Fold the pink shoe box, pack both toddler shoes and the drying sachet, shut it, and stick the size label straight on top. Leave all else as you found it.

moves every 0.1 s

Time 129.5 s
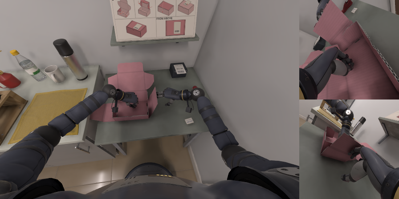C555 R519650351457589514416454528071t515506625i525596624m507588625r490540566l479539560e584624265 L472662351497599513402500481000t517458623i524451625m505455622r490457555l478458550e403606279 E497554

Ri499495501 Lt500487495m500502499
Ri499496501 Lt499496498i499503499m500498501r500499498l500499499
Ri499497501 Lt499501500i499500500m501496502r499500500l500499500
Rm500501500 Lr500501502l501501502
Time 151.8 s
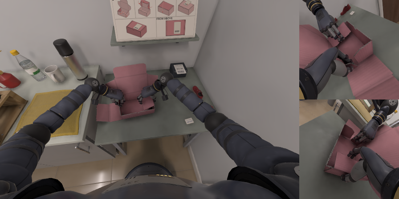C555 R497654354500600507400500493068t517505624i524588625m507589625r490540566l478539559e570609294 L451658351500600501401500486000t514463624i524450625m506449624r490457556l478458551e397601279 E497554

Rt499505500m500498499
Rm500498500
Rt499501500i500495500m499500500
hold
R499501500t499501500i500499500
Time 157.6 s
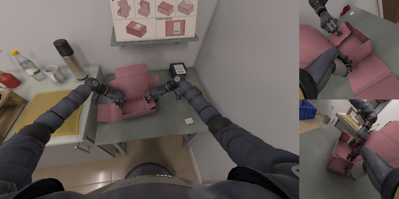C554 R505655355470595498405470490029t514530622i524572625m505575625r490543556l478542551e573612291 L451658352500600501401500486000t512463624i524452625m505448624r490457556l478458551e397601279 E497554

R501510500499501506500t504524492m500484495
hold
hold
R499509500499500499500
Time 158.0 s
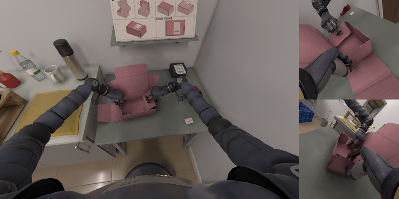C554 R505655355465594498407465491028t515531621i525573625m506576625r490543556l478542551e573613290 L451658352500600501401500486000t512463624i524452625m505448624r490457556l478458551e397601279 E497554

hold
hold
R498509498500501496500t501511497i499492499m500491498 L499506501
R497509497502502493500t499500500i499500500m500499500 L499510500t505481493i497507497
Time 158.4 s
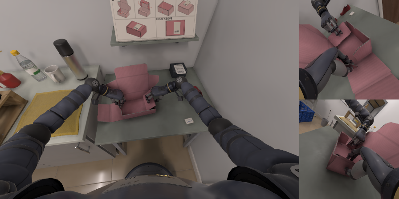C554 R505655355467594498406467491028t515531621i525573625m506576625r490543556l478542551e574613290 L451658351500600501401500486000t512463624i524452625m505449624r490457556l478458551e397601279 E497554

R497509497503502491500t500499500i500502500m500502500 L499513500
R497509497503502491500i501500500m500501500 L498515500
R498507499503502491500t502500500i501500500m500501500 L497515501i498509496m501507497
R498506499503502491500t502500500
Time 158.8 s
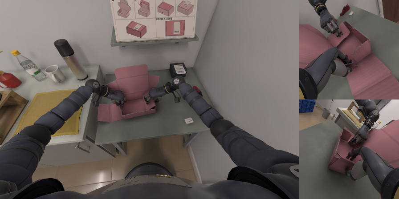C554 R504655354479598505403479493036t513527622i525577625m506580625r490543556l478542551e576613290 L451659352500600503401501486000t512463624i522451625m505449623r490457555l478458551e397602279 E497554

R498506499503503492500t502488501i499507500m500507500r500498502l500499501
R499506499502504493500t502487502i499504500m500505500r500498504l501497503
R500505500501506495500t502482502i498509500m501510500l500499504
R500503500500507497500t500491501r500499507l501499503
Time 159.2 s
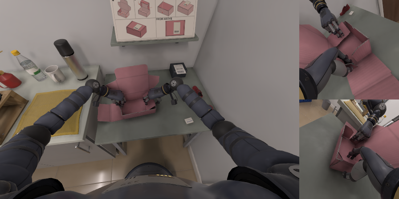C554 R505656353488599510401488498057t515513624i524585625m506587625r490541559l478539554e577614288 L451659352500600504401501487000t513463624i523451625m507449624r490457555l478458551e397602279 E497554

R500502500500507498500t500493500i499508499m501509500l501500505
R500502500500507498500t500495500i499507499m500508500r500500505
R500503499500508498500t500495500i499506499m500503500r500500503l500500504
R500503499499508498500t500495500i500506500m500501500r500500503l500500502
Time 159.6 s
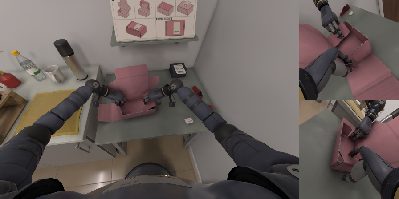C554 R505656352492599511401491510075t515505624i523594624m507597625r490540565l479539559e579616285 L451659352500600504401501486000t513463624i523451625m507449624r490457555l478458551e397602279 E497554

R500504499499507499500t500496500i501502500
R500504499500507499500t500495500i501500501m499502500
R501504498500508498500t500496500i501498501m499502501
R501504499499508498500t500495500i500501501m499504501
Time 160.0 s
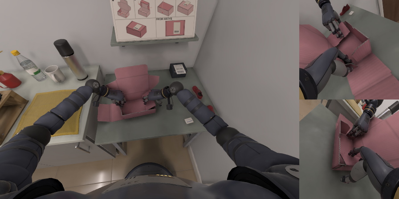C554 R505656351495599513402492519082t515500624i523597625m506599625r490540567l479539560e581617282 L451659352500600504401501486000t513463624i523451625m507449624r490457555l478458551e397602279 E497554

R501504499499508498500m500503500
R501504499499508498500t500495500i500503500m500505500
R500504499500507499500
R500504500500507499500t500496500i500504500m499505500
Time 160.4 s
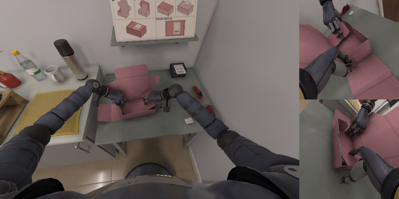C554 R506655349498599513405494532094t515494624i524600625m506606625r490540567l479539560e581619279 L451659352500600504401501487000t513463624i523451625m507449624r490457555l478458551e397602279 E497554

R501504499499508498500
R501504499499508498500t500496499i500504499r499499500
R501504499499508498500
R500504500499508498500t500497499i500502499m500498500r500499499
